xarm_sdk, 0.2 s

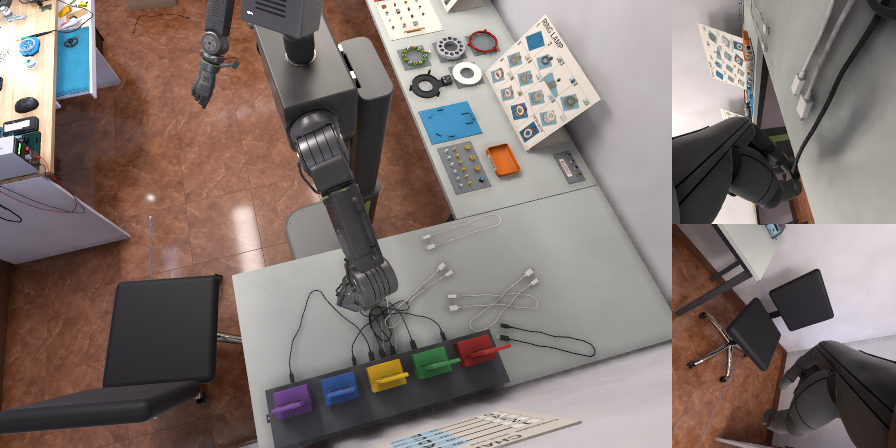R 337 -340 1039, 39 -18 -90, 42 91 0, 15, tips 13 20 105, 13 59 105, 6 37 62, -8 34 55, -18 33 50. L 29 309 819, 24 -66 -71, 94 34 0, 4, tips 13 -26 104, 14 -48 106, 6 -37 56, -8 -35 50, -18 -34 45. Base. Camera 187 657 2103, -11 -36 -93, -95 32 -1
right.set_servo_cartesian([336.5, -340.0, 1039.3, 179.7, 25.4, 154.9])
right.set_gripper_position(163)
right.move_thumb(12.9, 19.7, 104.7)
right.move_index(12.8, 58.9, 105.0)
right.move_middle(5.6, 36.6, 62.0)
right.move_ring(-8.0, 33.6, 55.1)
right.move_little(-18.0, 33.2, 49.6)
left.set_servo_cartesian([29.4, 309.2, 819.2, -179.8, 44.9, 110.0])
left.set_gripper_position(38)
left.move_thumb(12.8, -26.4, 104.3)
left.move_index(13.5, -48.1, 105.7)
left.move_middle(5.6, -37.0, 55.6)
left.move_ring(-8.2, -34.7, 49.9)
left.move_little(-18.2, -34.3, 44.7)
base.move(0.0, 0.0, 0.0)

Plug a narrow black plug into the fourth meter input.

right.set_servo_cartesian([336.4, -340.0, 1039.3, 179.7, 25.4, 154.9])
right.move_thumb(13.0, 19.7, 104.7)
right.move_index(12.8, 58.6, 105.0)
right.move_middle(5.5, 36.5, 61.4)
right.move_ring(-8.0, 33.6, 54.7)
right.move_little(-17.6, 33.3, 48.9)
left.set_servo_cartesian([59.0, 322.5, 826.2, -179.9, 44.9, 126.9])
left.set_gripper_position(0)
left.move_thumb(13.8, -35.9, 101.8)
left.move_index(14.5, -38.5, 102.1)
left.move_middle(5.6, -37.5, 54.1)
left.move_ring(-8.2, -35.2, 48.8)
left.move_little(-18.0, -33.9, 44.8)
